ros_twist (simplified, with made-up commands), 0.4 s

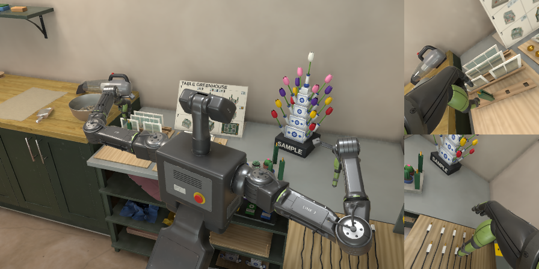R 332 -417 255, 0 0 -100, 100 0 0, 96, tips 15 -12 123, 21 106 124, 4 106 125, -13 107 122, -28 104 102. L 351 709 175, 1 -1 -100, -93 -36 0, 19, tips 15 -23 124, 15 -70 125, 6 -44 74, -10 -40 66, -22 -39 60. Base. Camera -782 -531 1065, 71 47 -53, 54 -84 -1

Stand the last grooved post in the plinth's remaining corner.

right_twist: {linear: {x: 0.000, y: 0.000, z: 0.000}, angular: {x: 0.00, y: 0.00, z: 0.00}}
right_gripper: {position: 0.096}
right_thumb: {thumb_x: 0.000, thumb_y: 0.000, thumb_z: 0.000}
right_index: {index_x: 0.000, index_y: 0.000, index_z: 0.000}
right_middle: {middle_x: 0.000, middle_y: 0.000, middle_z: 0.000}
right_ring: {ring_x: 0.000, ring_y: 0.000, ring_z: 0.000}
right_little: {little_x: 0.000, little_y: 0.000, little_z: 0.000}
left_twist: {linear: {x: 0.003, y: -0.003, z: -0.035}, angular: {x: 0.03, y: 0.00, z: 0.00}}
left_gripper: {position: 0.019}
left_thumb: {thumb_x: 0.000, thumb_y: 0.000, thumb_z: 0.000}
left_index: {index_x: 0.000, index_y: 0.000, index_z: 0.000}
left_middle: {middle_x: 0.000, middle_y: 0.000, middle_z: 0.000}
left_ring: {ring_x: 0.000, ring_y: 0.000, ring_z: 0.000}
left_little: {little_x: 0.000, little_y: 0.000, little_z: 0.000}
cmd_vel: {linear: {x: 0.000, y: 0.000}, angular: {z: 0.000}}
